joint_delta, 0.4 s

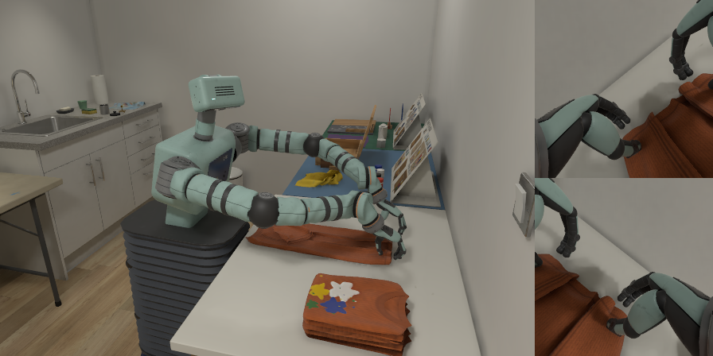R joints 91 34 -74 60 81 -60 71, 719 -64 30, -3 19 -98, 100 3 -3, 30, tips 13 18 104, 18 61 105, 4 61 105. L joints 94 36 -80 62 82 -58 77, 718 69 30, -2 -19 -98, -100 -2 2, 30, tips 13 -18 104, 18 -60 105, 4 -61 105. Torso joints 159. Base. Camera 737 -1189 690, -31 88 -35, 94 33 -3

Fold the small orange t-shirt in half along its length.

R487490498487485517494499t500500500i500500500m500500500 L487490498488484515498501t500500501i500500500m500500500 B500500500
